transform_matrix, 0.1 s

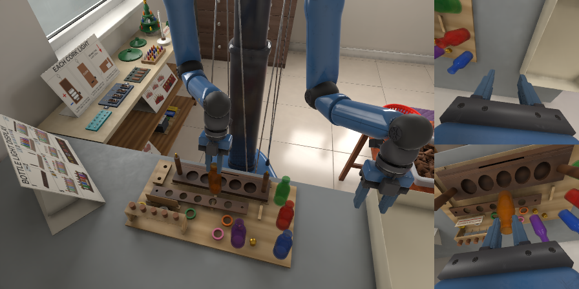R 441 -6 174, 27 0 -96, 0 100 0, 25. L 507 432 242, 20 0 -98, 0 100 0, 50. Base. Camera 936 157 855, -65 -20 -74, -26 96 -3
right matrix: -0.964 -0.004 0.266 0.441 -0.004 1.000 -0.001 -0.006 -0.266 -0.002 -0.964 0.174; gripper: 0.025
left matrix: -0.979 -0.001 0.204 0.507 -0.001 1.000 0.003 0.432 -0.204 0.002 -0.979 0.242; gripper: 0.050
base: 0.000 0.000 0.000

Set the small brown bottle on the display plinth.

right matrix: -0.965 -0.004 0.262 0.410 -0.004 1.000 0.000 -0.001 -0.262 -0.001 -0.965 0.169; gripper: 0.000
left matrix: -0.979 -0.001 0.205 0.506 -0.001 1.000 0.003 0.432 -0.205 0.003 -0.979 0.242
